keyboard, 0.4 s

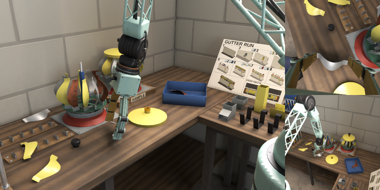R -124 546 990, -26 96 -5, -31 -4 95, 136. Base. Camera 1371, 0 38 92, 100 1 0

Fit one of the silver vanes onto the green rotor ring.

> d28 s14 q16 x12
